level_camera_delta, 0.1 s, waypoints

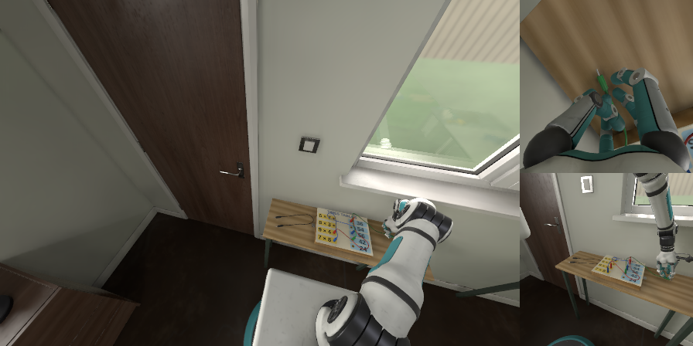R 762 974 408, 26 96 -13, -95 28 18, 27, tips 0 27 100, 24 -8 146, 11 15 146, -11 15 146, -23 -8 146. Base. Camera 1017, 0 74 67, 100 0 0

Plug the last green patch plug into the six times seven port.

R499500498499501495499t500500499i500500500m500500500r500500500l500500500 B500500500
